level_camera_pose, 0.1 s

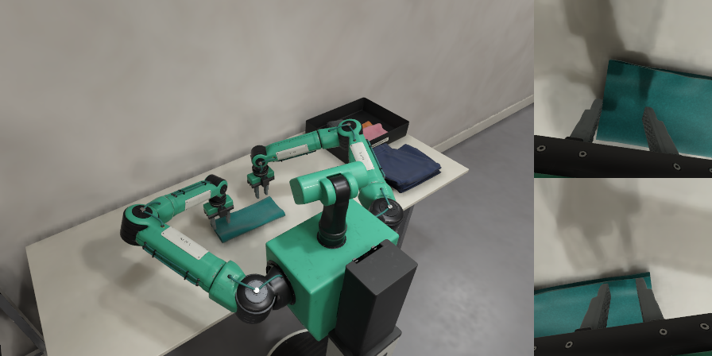R -60 1135 1216, 0 100 -1, 86 1 52, 34. L -225 1140 1049, -1 100 0, 85 0 52, 53. Base. Camera 2039, -2 65 76, 100 3 0
R485784554500600499586501552034 L444785512499600500585500552053 B500500500

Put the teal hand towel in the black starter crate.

R487784552500600499586501552039
